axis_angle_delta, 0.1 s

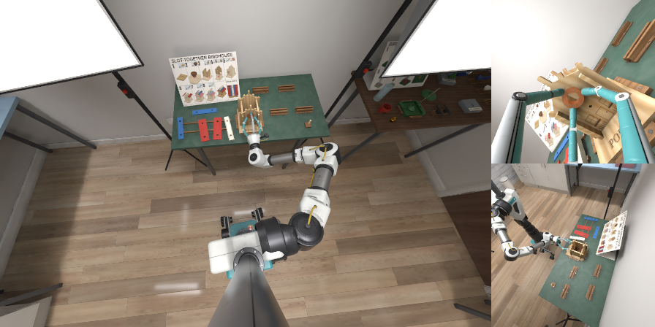R 727 -186 126, 99 -11 -1, -1 0 -100, 41, tips 0 -27 199, 23 13 199, -23 14 199. Base. Camera 100 -19 997, 35 -7 -93, -21 -98 0

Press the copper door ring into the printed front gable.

position: 0.1 0.0 0.0; gripper: 4.1; thumb: 0.0 -0.1 0.0; index: 0.1 0.1 0.0; middle: -0.1 0.1 0.0
